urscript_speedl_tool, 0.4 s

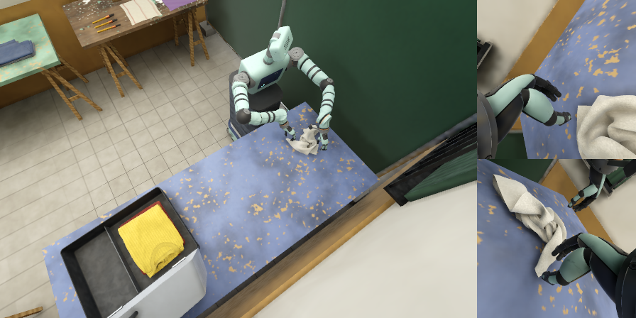R 373 1345 787, 5 100 -6, 78 -7 -62, 35, tips 13 15 104, 18 63 106, 3 63 105. L 557 1297 692, -1 100 2, -35 -2 94, 34, tips 13 -16 104, 18 -62 105, 3 -63 105. Base. Camera 1397, 1 91 42, 100 -1 0

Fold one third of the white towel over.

speedl(in_tool([0.000, 0.000, 0.001, 0.00, 0.00, -0.01]), a=5) # right
rq_move(144) # right
set_thumb([0.000, 0.000, 0.000]) # right
set_index([0.000, 0.000, 0.000]) # right
set_middle([0.000, 0.000, 0.000]) # right
speedl(in_tool([0.005, -0.024, 0.083, -0.02, 0.00, 0.05]), a=5) # left
rq_move(154) # left
set_thumb([0.000, 0.004, 0.001]) # left
set_index([0.000, -0.002, 0.000]) # left
set_middle([0.000, 0.004, -0.002]) # left
set_base([0.000, 0.000, 0.000])
